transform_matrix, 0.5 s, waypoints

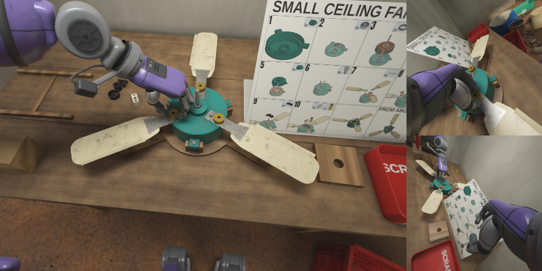R 364 -416 323, 0 -1 -100, 74 67 0, 16, tips 17 25 106, 17 69 108, 6 44 74, -10 40 66. L 418 103 95, 1 0 -100, -15 99 0, 17, tips 15 -31 124, 24 -63 126, 6 -64 125, -10 -42 56. Base. Head 6 61. Camera 159 6 469, 48 5 -88, 10 -100 0
right matrix: -0.673 0.740 0.004 0.364 0.740 0.673 -0.005 -0.416 -0.007 -0.001 -1.000 0.323; gripper: 0.016; thumb: 0.017 0.025 0.106; index: 0.017 0.069 0.108; middle: 0.006 0.044 0.074; ring: -0.010 0.040 0.066
left matrix: -0.989 -0.147 0.006 0.418 -0.147 0.989 0.002 0.103 -0.006 0.001 -1.000 0.095; gripper: 0.017; thumb: 0.015 -0.031 0.124; index: 0.024 -0.063 0.126; middle: 0.006 -0.064 0.125; ring: -0.010 -0.042 0.056
base: 0.000 0.000 0.000
head: 0.097 1.070

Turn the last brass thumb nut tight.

right matrix: -0.673 0.740 0.003 0.364 0.740 0.673 -0.005 -0.416 -0.006 -0.001 -1.000 0.323; middle: 0.006 0.043 0.074
left matrix: -0.706 0.708 0.004 0.418 0.708 0.706 0.003 0.103 -0.001 0.005 -1.000 0.095; gripper: 0.003; thumb: 0.016 -0.049 0.118; index: 0.022 -0.052 0.122; middle: 0.006 -0.055 0.122
head: 0.098 1.069
